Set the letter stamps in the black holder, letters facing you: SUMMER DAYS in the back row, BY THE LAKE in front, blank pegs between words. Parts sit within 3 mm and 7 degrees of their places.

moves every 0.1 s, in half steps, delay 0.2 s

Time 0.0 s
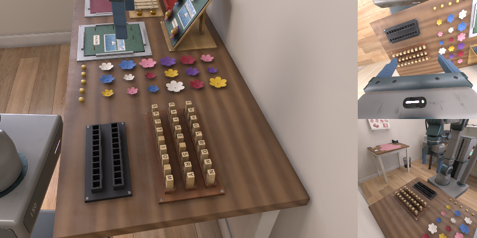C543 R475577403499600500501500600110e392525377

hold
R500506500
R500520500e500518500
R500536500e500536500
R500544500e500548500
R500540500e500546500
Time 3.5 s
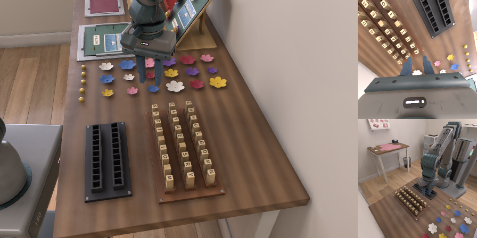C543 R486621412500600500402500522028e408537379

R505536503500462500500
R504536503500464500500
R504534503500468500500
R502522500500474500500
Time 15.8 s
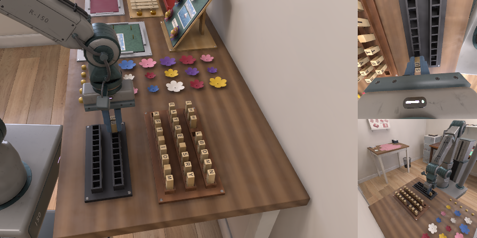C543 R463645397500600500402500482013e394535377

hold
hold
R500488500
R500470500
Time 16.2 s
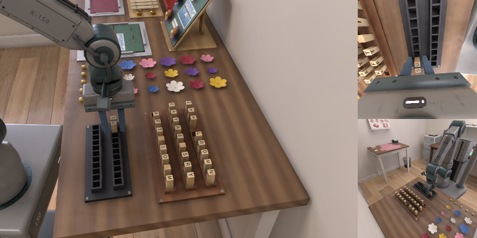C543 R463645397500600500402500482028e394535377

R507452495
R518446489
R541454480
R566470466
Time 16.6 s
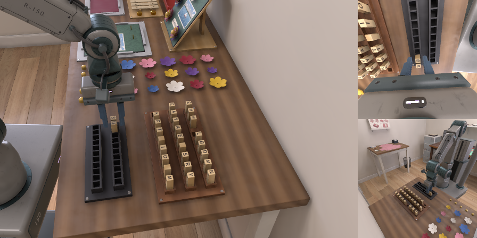C543 R465637396501600500402501482028e390535377

R584486456
R591494453
R589498453
R589500453
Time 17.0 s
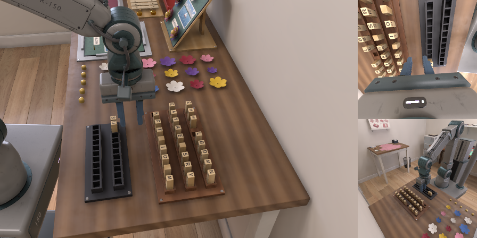C543 R480633389500600500402500482028e401535376

R591500453
R591498455
R589498455
R589498453
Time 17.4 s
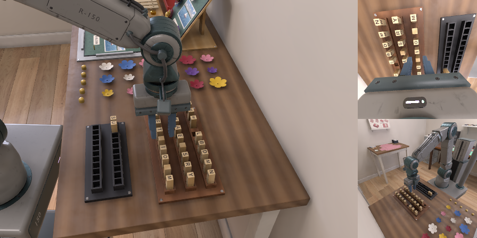C543 R498633379500600500402500482028e417538373

R584502456
R575508462
R555518472
R530534484
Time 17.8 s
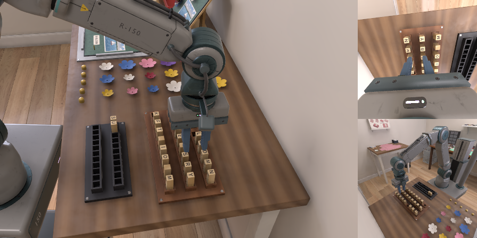C543 R515633370500600500402500482028e432544370

R511544494
R502546498
R500538500
R500524500
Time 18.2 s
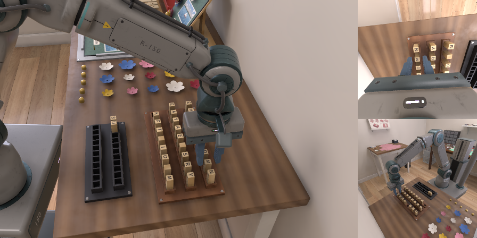C543 R519641368500600500402500482028e438547368

R500510500
hold
hold
hold
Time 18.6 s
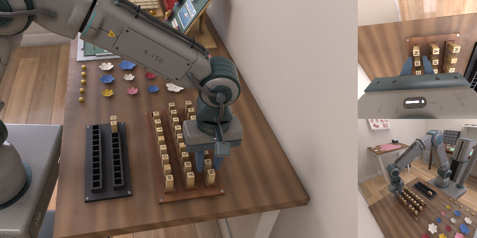C543 R519644368500600500402500482028e439548368

R500500500500500500472
hold
hold
hold
R500494502
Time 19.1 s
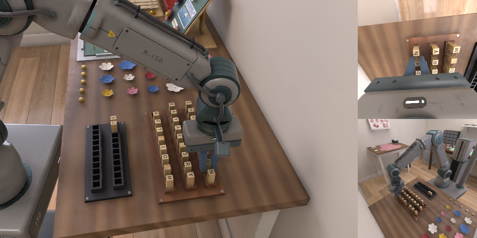C543 R519644368500600500402500482013e439548368

R500482502
R500462502
R498444500
R487436505
R465442513
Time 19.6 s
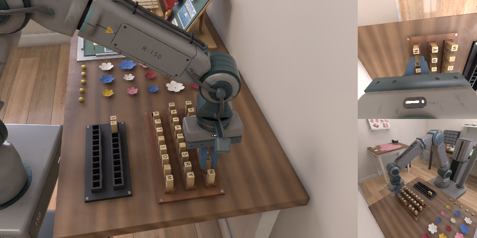C543 R519639368500600500402500482013e436546368

R441456527
R419472537
R406486542
R399496543
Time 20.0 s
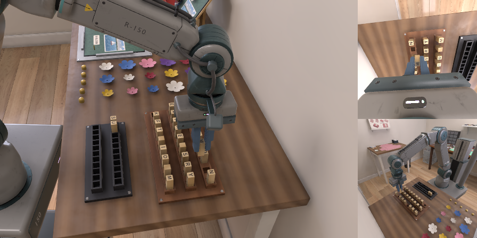C543 R511629372501600500402501482013e424541371

R401500543
R401500543
R401498543
R401500543
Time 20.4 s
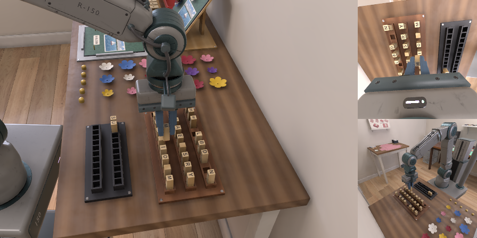C543 R491628381501600500402501482013e406536374

R406502542
R415508538
R432518531
R460530518
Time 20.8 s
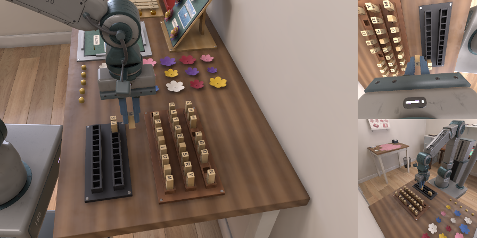C543 R471628389501600500402501482013e389535377

R482540509
R496546501
R500544500
R500536500
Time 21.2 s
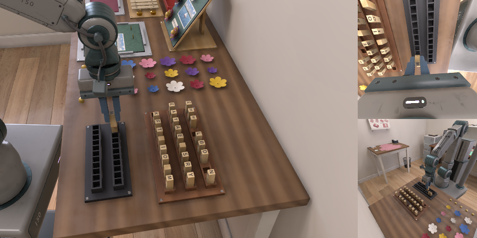C543 R464636393500600500402500482013e388535377

R500528500
R500524500
R500522500
R500516500
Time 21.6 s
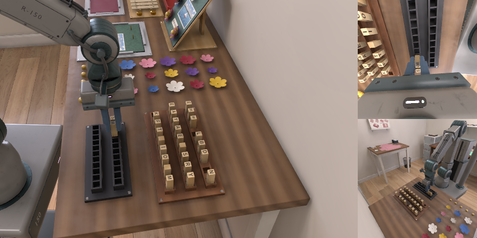C543 R464641393500600500402500482013e392535377

R500510500
hold
R500504500
hold
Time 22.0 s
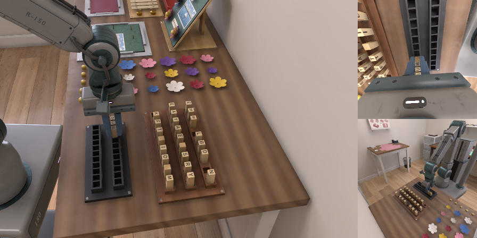C543 R464644393500600500402500482013e393535377

hold
R500504500500500500515
hold
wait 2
R500488500
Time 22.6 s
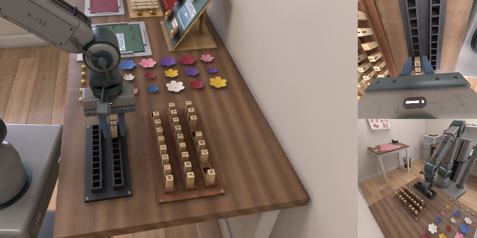C543 R464645393500600500402500482028e394535377

R500470500
R505452495
R513446484
R531454468
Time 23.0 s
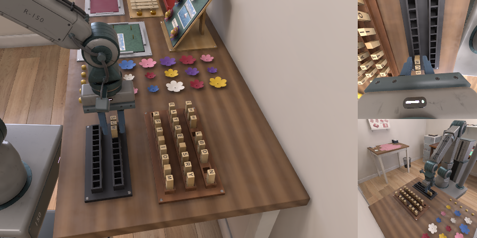C543 R464639393501600500402500482028e390535377

R549470449
R562486435
R567496430
R567498432
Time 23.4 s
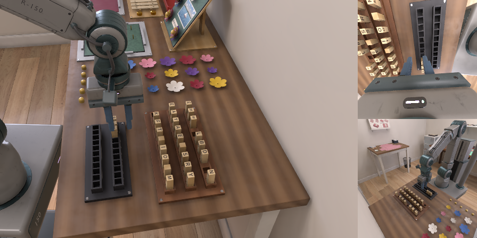C543 R473633383500600500402500482028e394535376

R567500432
R565500430
R565502430
R562504435498500500500
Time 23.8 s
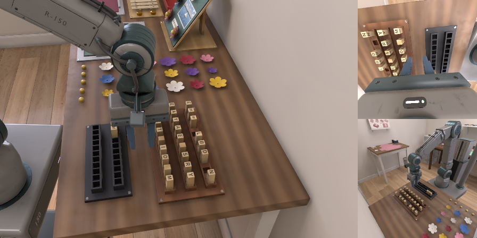C543 R486632369500600500402500482028e406536373

R554508444
R541518457
R523534476
R510544492
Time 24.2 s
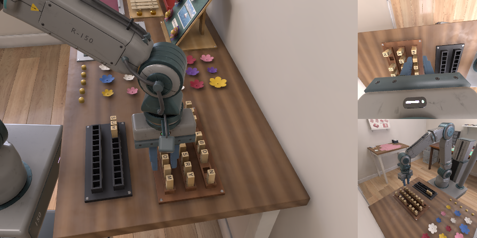C543 R497634358500600500402500482028e418539369

R500546498
R500536498
R500524500
R500512500
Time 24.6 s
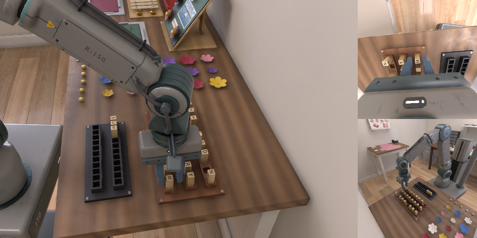C543 R498643356500600500402500482028e422540368

hold
hold
hold
R500500500500500500472
hold
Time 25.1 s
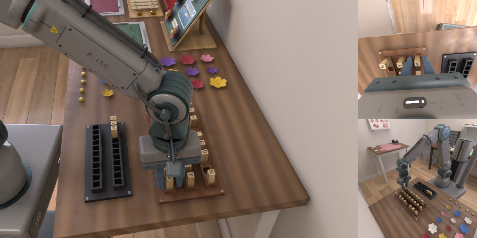C543 R498644356500600500402500482028e423540368

hold
hold
R500492500
R500480500
R500462502
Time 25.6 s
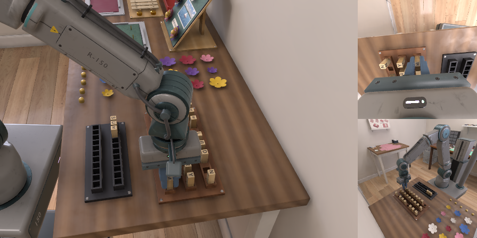C543 R498644356500600500402500482013e423540368

R498446502
R490438510
R475442523
R457458542
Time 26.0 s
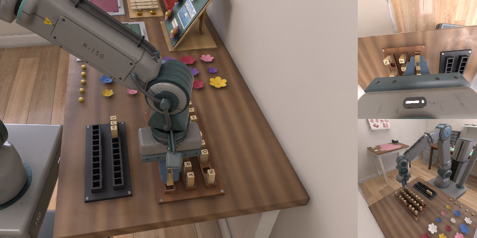C543 R497634357500600500402500482013e418539369

R439474557
R430486565
R425494568
R427498569
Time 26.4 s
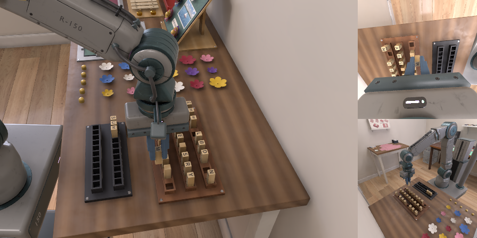C543 R488628366500600499402500482013e405536373

R427500569
R430502565
R435506560
R450516547
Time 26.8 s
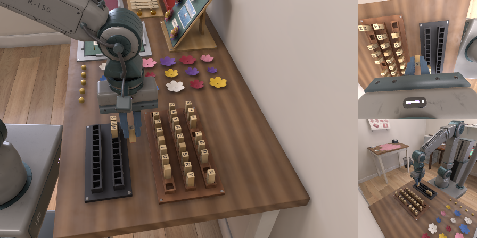C543 R474628380500600499402500482013e391535376

R470530529
R487542514
R497546504
R500544500
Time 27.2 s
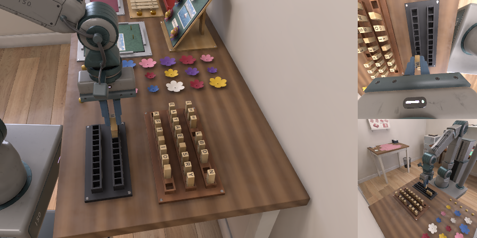C543 R465632388500600499402500482013e387535376

R500538500
R500530500
R500524500
R500520500
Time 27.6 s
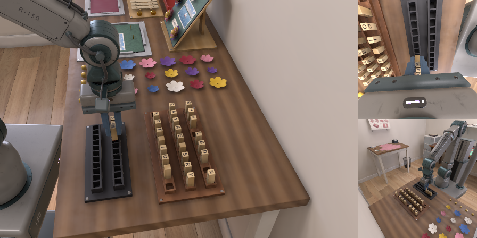C543 R465641389500600499402500482013e391535376

R500516500
R500510500
hold
R500502500
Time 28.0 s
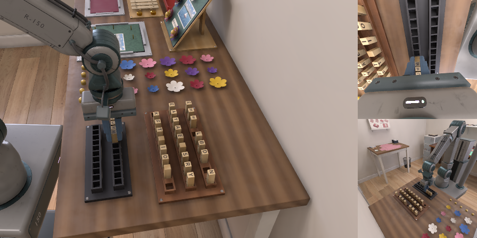C543 R465644389500600499402500482013e394535376

hold
hold
R500502500500500500515
hold
hold
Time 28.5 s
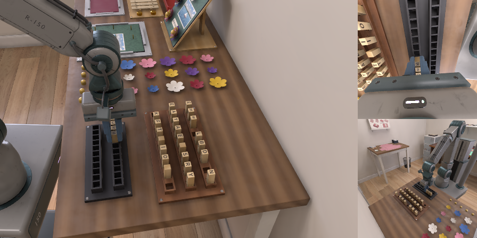C543 R465644389500600499402500482028e394535376

hold
R500490500
R500470500
R507452504
R518444512
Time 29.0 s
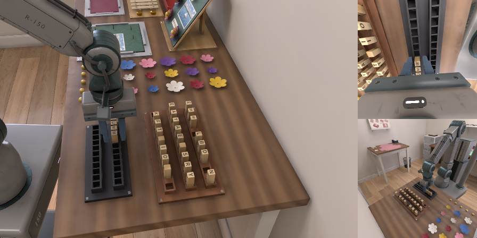C543 R465642389500600499402500482028e392535376

R538454526
R561470541
R579488553
R587496556
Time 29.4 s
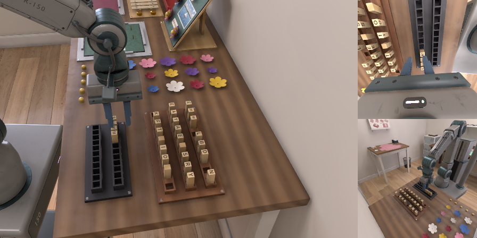C543 R472633393500600499402500482028e395535376

R586500558
R585500556
R584502558e591524504
R585500556
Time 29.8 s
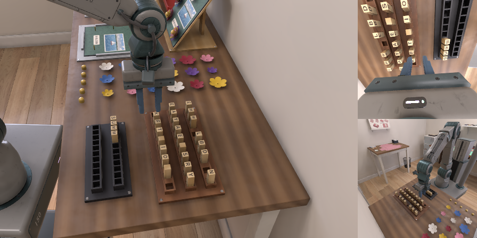C543 R489633404500600499402499482028e414538378

R579504551
R570508547
R550520535
R529534518
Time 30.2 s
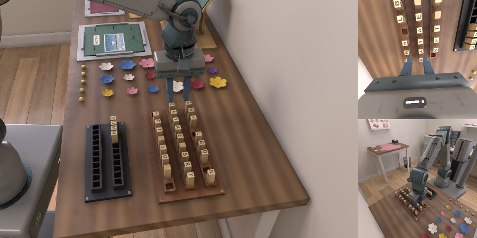C543 R505633415500600499402499482028e431544380

R511544508
R504546503
R502538500
R500522498
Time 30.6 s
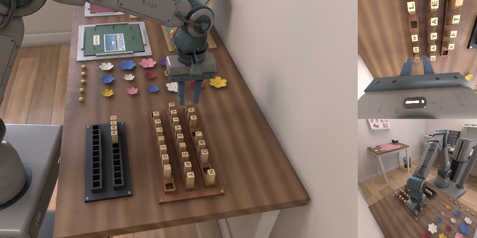C543 R509641418500600499402500482028e438547381

R498510500
hold
hold
hold
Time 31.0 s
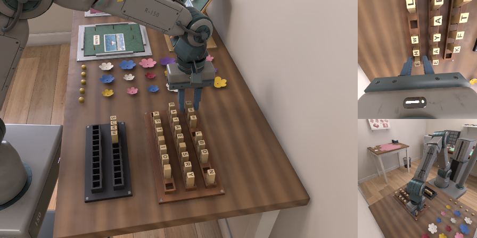C543 R509644418500600499402500482028e439548381

R500500500502500500472
hold
hold
hold
R500494498
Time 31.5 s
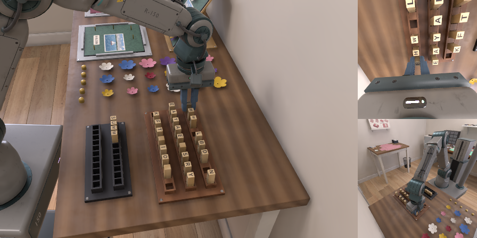C543 R509644418500600500402500482013e439548381

R500482498
R500462498
R498444500
R486436489
R466442475
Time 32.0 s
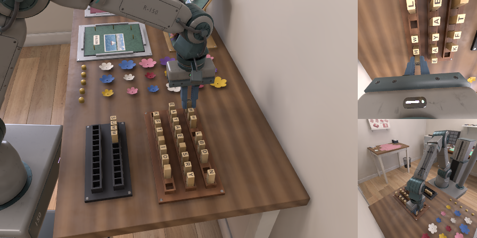C543 R509639417500600500402500482013e436546381

R444456456
R422472441
R410486431
R405494426
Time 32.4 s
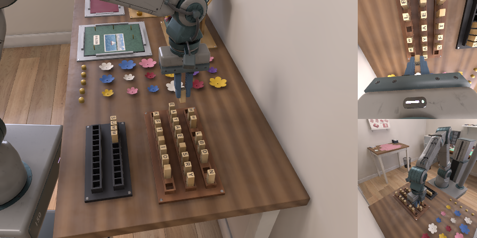C543 R501629411500600500402500482013e422540378

R405498426
R405498426
R410502429
R417506434
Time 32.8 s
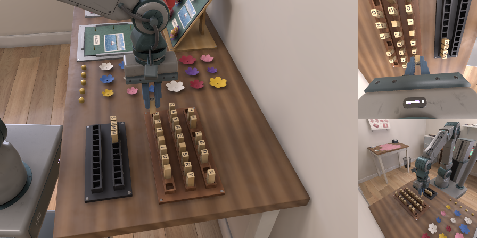C543 R482628397500600500402501482013e400535376

R435516448
R461528470
R484542487
R497548495498500500500
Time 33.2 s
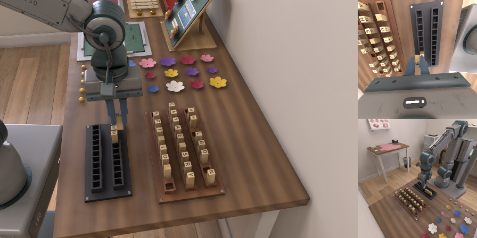C543 R466631385500600501402500482013e386535377

R498544500
R500536500
R500528500
R500526500
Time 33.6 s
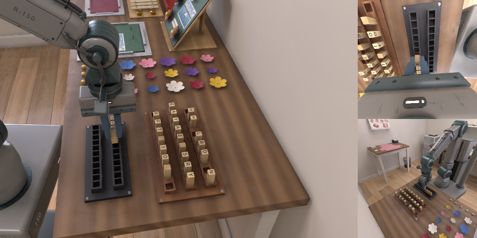C543 R465639384500600500402500482013e390535377

R500522500
R500516500
R500510500
hold
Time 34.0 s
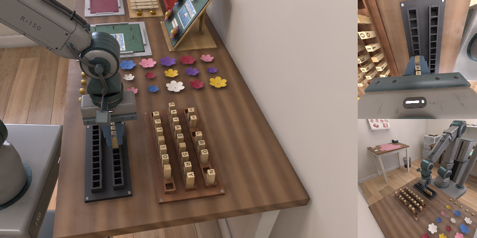C543 R465644384500600500402500482013e393535377

hold
R500502500500500500515
hold
hold
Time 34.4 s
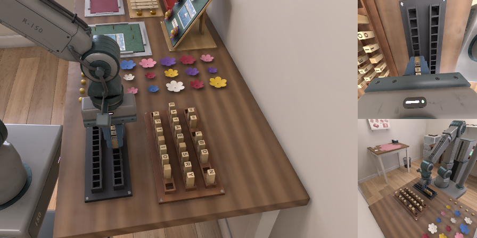C543 R465644384501600500402500482015e393535376

hold
R500496500
R500478500
R502460498
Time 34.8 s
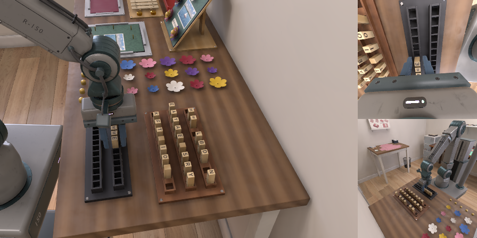C543 R465645384500600500402500482028e393535376

R514448493
R531448486
R562462474
R587478465
